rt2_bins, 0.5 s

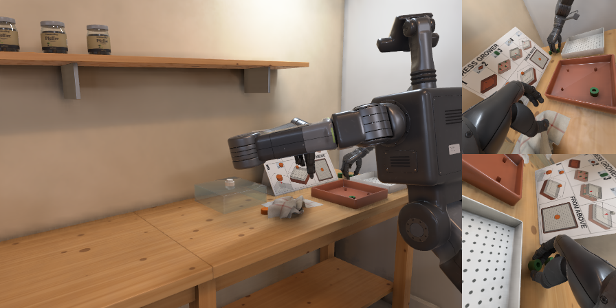R 620 -370 718, 18 -8 -98, 40 91 0, 17, tips 14 28 125, 24 61 126, 6 58 126, -10 40 66, -21 39 60. L 441 58 829, -2 -18 -98, -76 64 -10, 35, tips 15 -21 125, 24 -72 126, 7 -72 125, -10 -41 66, -22 -39 59. Base. Camera -558 1005 1156, 85 -50 -18, -51 -86 -2

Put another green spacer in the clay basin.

0 103 164 167 129 128 120 254 129 135 125 128 125 127 128 125 126 128 128 124 128 129 124 128 128 128 128 128 128 162 128 128 128 128 128 128 128 128 128 128 128 128 128 128 128 128 128 128
